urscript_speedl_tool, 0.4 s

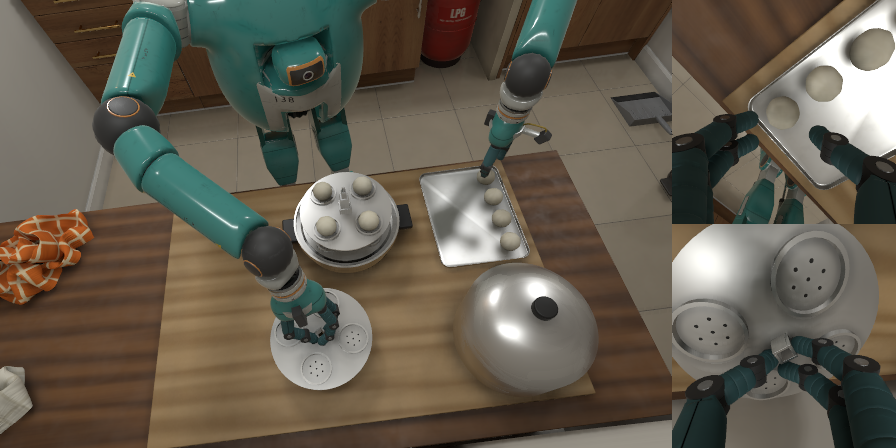R -80 721 186, 22 94 -27, 95 -15 27, 3, tips 0 -13 145, 12 14 147, -12 1 144. L 298 722 564, 0 100 0, -56 0 -83, 45, tips 0 32 146, 12 -31 147, -12 -31 147. Base. Camera 805, -6 86 50, 100 7 0

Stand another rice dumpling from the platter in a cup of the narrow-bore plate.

speedl(in_tool([0.072, 0.087, -0.193, 0.09, -0.03, 0.36]), a=5) # right
rq_move(255) # right
set_thumb([0.000, 0.003, -0.002]) # right
set_index([0.000, -0.005, -0.003]) # right
set_middle([0.000, -0.003, -0.001]) # right
speedl(in_tool([0.000, 0.000, 0.000, 0.00, 0.00, 0.00]), a=5) # left
rq_move(163) # left
set_thumb([0.000, 0.000, 0.000]) # left
set_index([0.000, 0.000, 0.000]) # left
set_middle([0.000, 0.000, 0.000]) # left
set_base([0.000, 0.000, 0.000])
